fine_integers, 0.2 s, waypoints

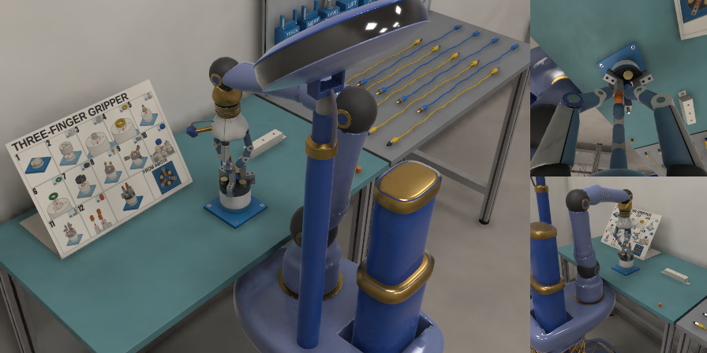R 317 14 160, -2 -2 -100, 51 -86 1, 20, tips 0 -18 147, 15 9 147, -15 9 147. Base. Camera -679 967 1170, 54 -58 -61, -73 -68 1
31658,1377,15980,30134,8267,-438,1971,0,-1807,14650,1493,908,14677,-1550,919,14679,0,0,0

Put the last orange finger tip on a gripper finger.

31657,1372,15987,30135,8267,-438,2226,0,-1895,14649,1662,1024,14686,-1720,1035,14687,8,1,-1
